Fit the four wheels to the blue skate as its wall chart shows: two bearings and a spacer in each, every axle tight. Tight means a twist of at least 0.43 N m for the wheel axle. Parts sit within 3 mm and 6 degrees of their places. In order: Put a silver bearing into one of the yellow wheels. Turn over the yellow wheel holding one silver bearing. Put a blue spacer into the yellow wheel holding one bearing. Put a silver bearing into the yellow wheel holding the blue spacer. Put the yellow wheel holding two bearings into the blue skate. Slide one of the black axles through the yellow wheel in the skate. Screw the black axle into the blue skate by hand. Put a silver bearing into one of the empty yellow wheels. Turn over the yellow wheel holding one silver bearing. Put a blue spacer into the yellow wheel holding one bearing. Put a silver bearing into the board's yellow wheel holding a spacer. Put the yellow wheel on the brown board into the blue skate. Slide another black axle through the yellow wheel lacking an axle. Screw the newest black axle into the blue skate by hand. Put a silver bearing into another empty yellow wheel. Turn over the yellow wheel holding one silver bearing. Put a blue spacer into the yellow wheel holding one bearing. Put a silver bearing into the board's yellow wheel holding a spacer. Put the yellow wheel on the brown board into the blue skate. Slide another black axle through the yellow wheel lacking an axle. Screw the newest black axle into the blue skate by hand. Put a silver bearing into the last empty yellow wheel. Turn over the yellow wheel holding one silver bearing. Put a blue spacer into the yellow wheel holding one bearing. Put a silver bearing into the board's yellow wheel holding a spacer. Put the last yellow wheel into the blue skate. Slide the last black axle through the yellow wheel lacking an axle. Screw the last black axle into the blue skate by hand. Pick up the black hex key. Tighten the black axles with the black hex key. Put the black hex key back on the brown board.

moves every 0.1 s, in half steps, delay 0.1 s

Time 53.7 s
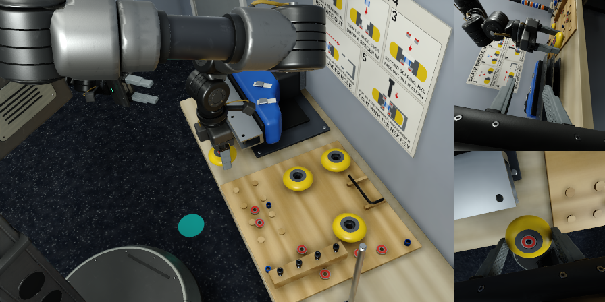C548 R476706428500600500537500407071e519605395 L435684467591500459500600500046e328637505

R498498514
hold
hold
R508500503
R517500508500502500500
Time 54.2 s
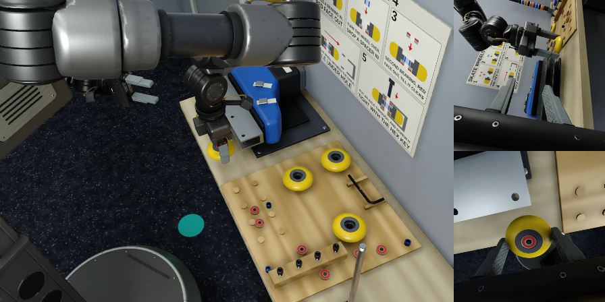C548 R476706431500600500536500407071e518606399 L435684467591500459500600500046e328637505

R527498512
R532498512
R532500512
R528500509
R520498506
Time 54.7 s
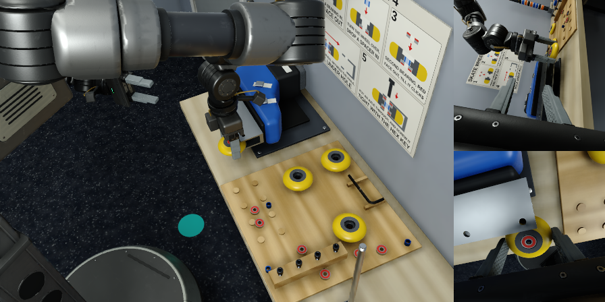C548 R483706434500600500535500406071e519604397 L435684467591500459500600500046e328637505

R512498503
R503500503
R501500502500500500514
R500500500500500500507
hold
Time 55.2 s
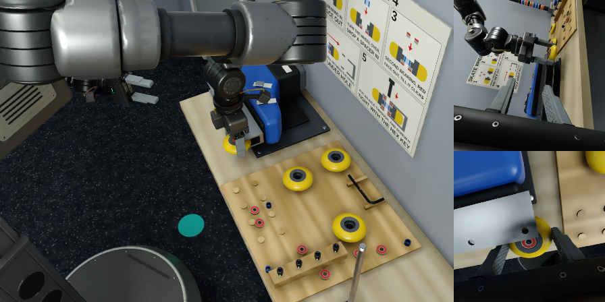C548 R486706435500600500535500406076e520603397 L435684467591500459500600500046e328637505

hold
hold
hold
R495500498
R477500493
R460502485
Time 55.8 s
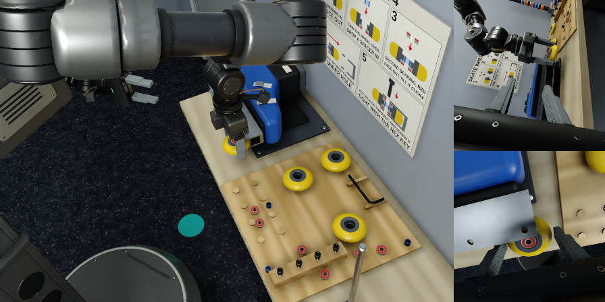C548 R485706434500600500535500406078e520603397 L435684467591500459500600500046e328637505

R455502483
R461502487
R477500493
R492500497
hold
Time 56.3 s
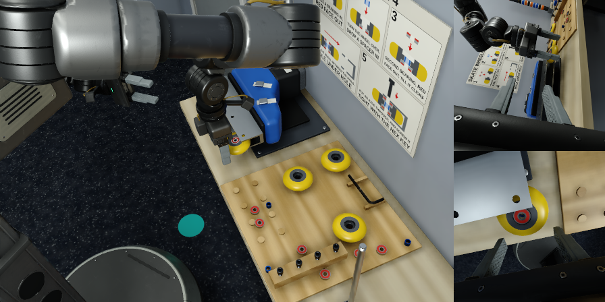C548 R476707431500600500535500406078e518606399 L435684467591500459500600500046e328637505

R500500500500500500468
hold
hold
hold
hold
hold
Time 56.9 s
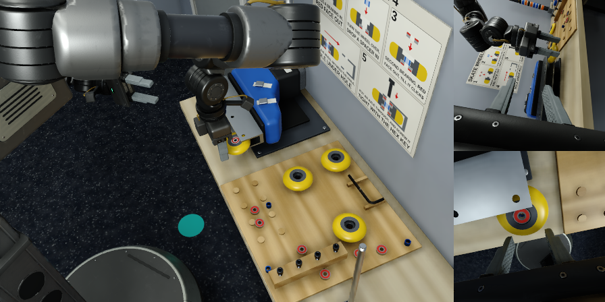C548 R476707431500600500535500406046e518606399 L435684467591500459500600500046e328637505

hold
R505500502
R511500504
R518498505
R520498506
R521500508
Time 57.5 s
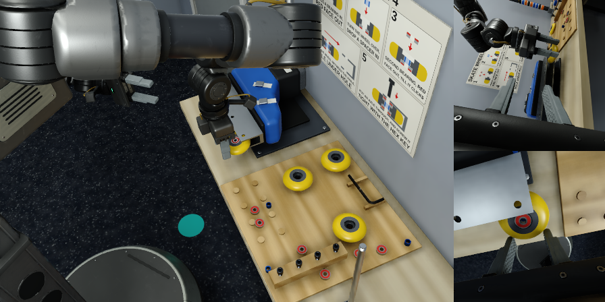C548 R478707432500600500535500406046e518606398 L435684467591500459500600500046e328637505

R518500507
R515500504
R508500503
hold
hold
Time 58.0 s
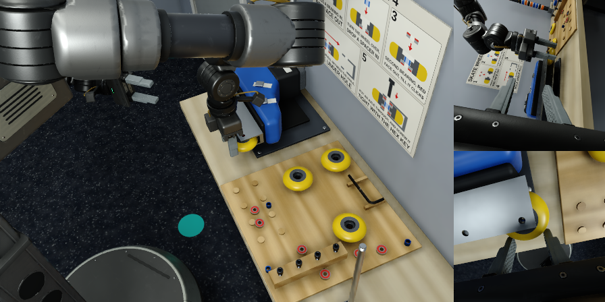C548 R482707433500600500535500406046e519605397 L435684467591500459500600500046e328637505

R500500500
hold
R499496498
R487478495e504484505
R478462486
R487456471
R509460452500500500481
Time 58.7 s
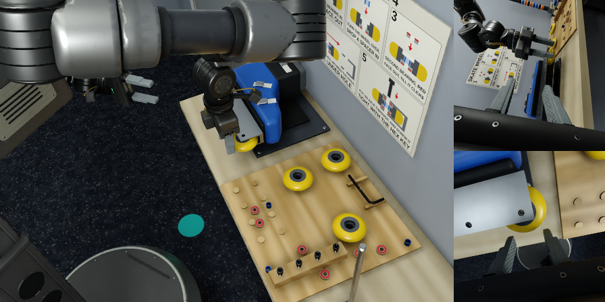C548 R480702432500600500535500406046e520602398 L435684467591500459500600500046e328637505

R543476428500502500500
R569494410
R579500401501504502500
R582500398e512468365
R581500401500502500500e506460370
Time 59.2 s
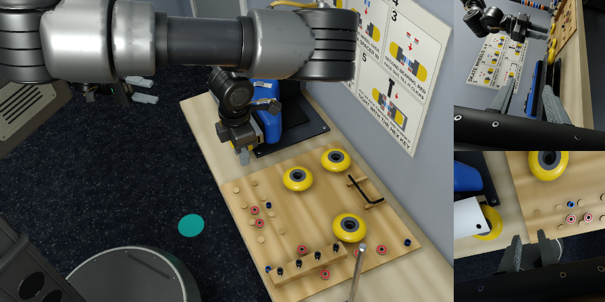C548 R492697412500600500533500406027e527595372 L435684467591500459500600500046e328637505

R582500400500504500500
R582500400
R582500398500504500500
R582500400
R581502401499502498500
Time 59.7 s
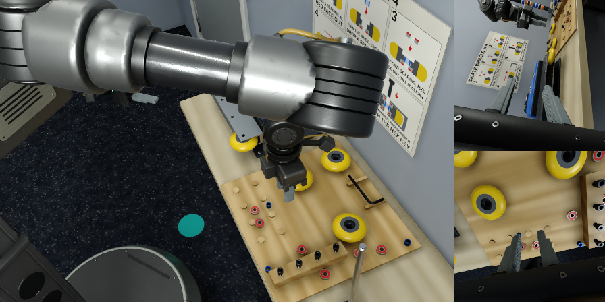C548 R515697385499600500530500405027e525586340 L435684467591500459500600500046e328637505

R576510405499504498500
R567522420
R550528440500502500500
R531526462
R514514483
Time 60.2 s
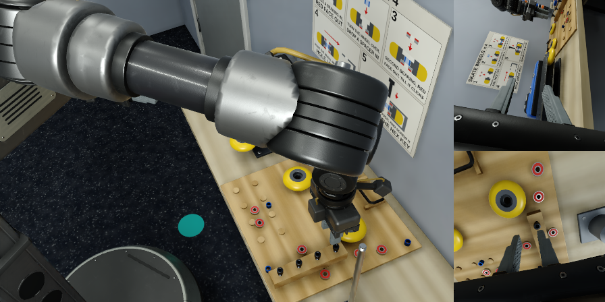C548 R534701361500600500528500404027e520582327 L435684467591500459500600500046e328637505

hold
hold
hold
hold
hold
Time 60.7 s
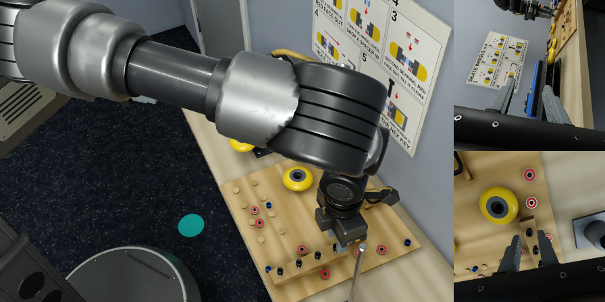C548 R536703359500600500528500404027e520582327 L435684467591500459500600500046e328637505

R498508501
R497514499
R497520499
R499522498
R500518500
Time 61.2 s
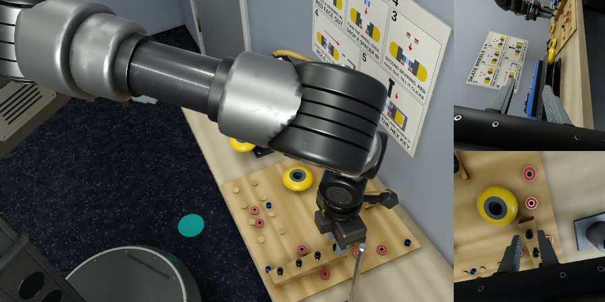C548 R536706359500600500528500404027e521584329 L435684467591500459500600500046e328637505

R499512498
hold
R498500501
R498498501500500500473
hold
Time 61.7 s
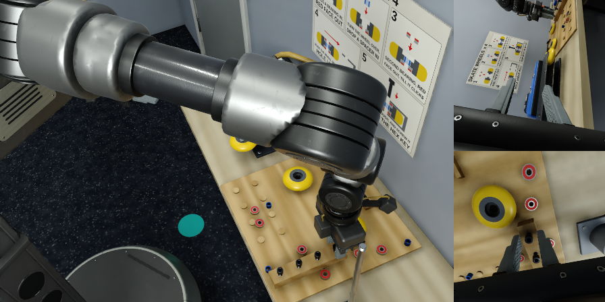C548 R536709359500600500528500404027e521586330 L435684467591500459500600500046e328637505

R500500500
hold
hold
hold
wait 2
R500480500
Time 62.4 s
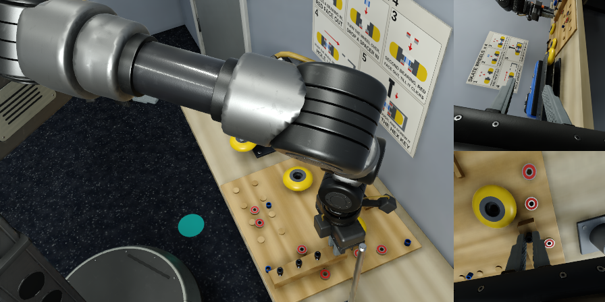C548 R536709359500600500528500404012e521585330 L435684467591500459500600500046e328637505

R500456500
R500428500
R499410503500498500500
R493402510500488500500
R486402524500474500500
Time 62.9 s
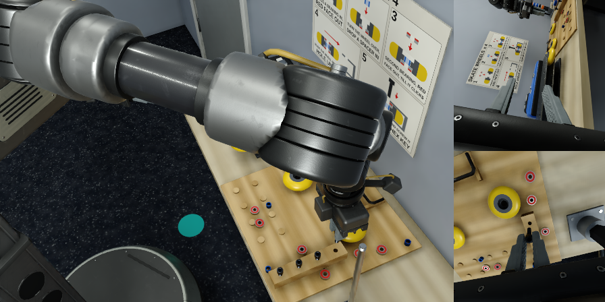C548 R535692359500600500529500404012e518578322 L435684467591500459500600500046e328637505

R474404549498450501500
R463410569498426501500
R455430581498412501500
R452452585499408503500
R451476587499404503500
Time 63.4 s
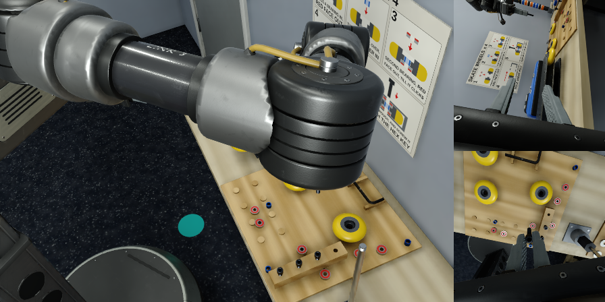C548 R526669375501600500579500438012e517575320 L435684467591500459500600500046e328637505

R450492588500404500500e538514580
R451500587500406500500e536510587
R451500587501404502500e532510595
R451500586501406502500e526510598
R449500586500406500500e524490612
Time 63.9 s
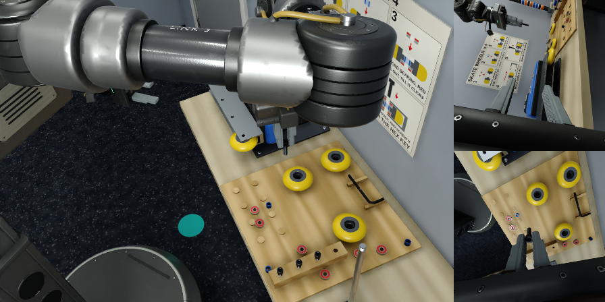C548 R513667399500600500597500524012e526578341 L435684467591500459500600500046e328637505

R450500588500406500500e519474621
R452502585500406500500e509476619
R452516585501406502500
R452534585501406502500
R454560579500410500500
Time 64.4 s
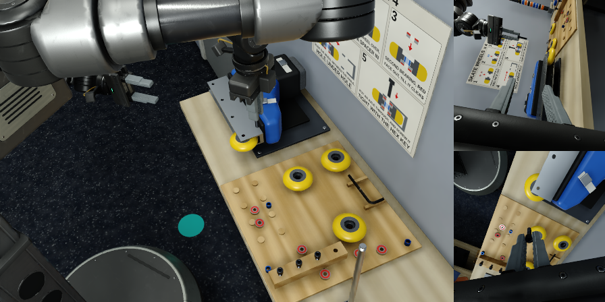C548 R500669422500600499542501591012e529575373 L435684467591500459500600500046e328637505

R459574571502416499500
R470562551503436501500
R481540530503460501500e486520541
R492518512502482499500e492508521
Re498502505
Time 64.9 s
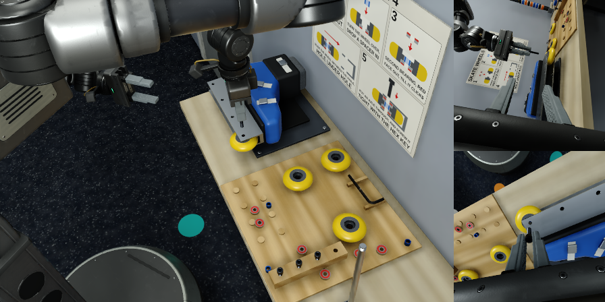C548 R491684437500600500484500599012e525585395 L435684467591500459500600500046e328637505

hold
hold
hold
hold
hold
R500510500
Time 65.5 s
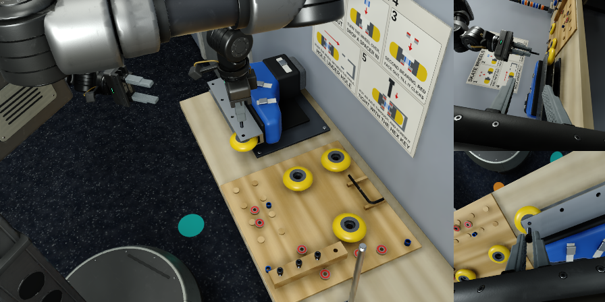C548 R491684437500600500483500599012e524585396 L435684467591500459500600500046e328637505

R500520500
R500528500
R500528500
R500520500
R498512501
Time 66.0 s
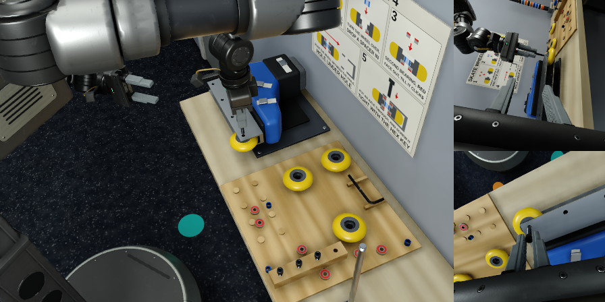C548 R491691437500600500483500599012e524589396 L435684467591500459500600500046e328637505

R498508501
R500508500
R500514500
R500520500
R500526500
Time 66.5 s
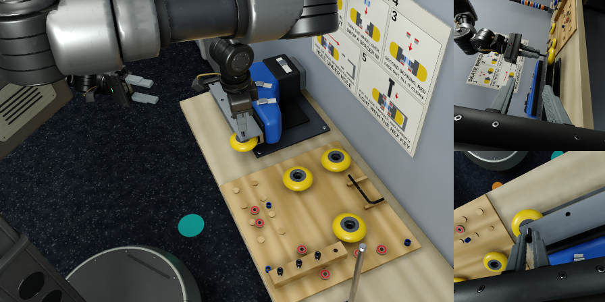C548 R491694437500600500483500599012e523591397 L435684467591500459500600500046e328637505

R500528500
R499524498
R500514500
R500506500
hold
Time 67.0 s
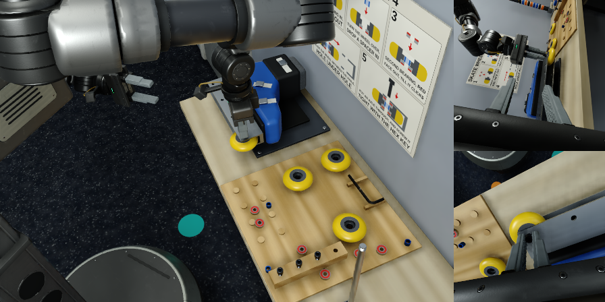C548 R491699437500600500483500599012e522595397 L435684467591500459500600500046e328637505

hold
hold
R500504500500548500500
R500504500500596500500
R500504500500614500500
R500504500500616500500
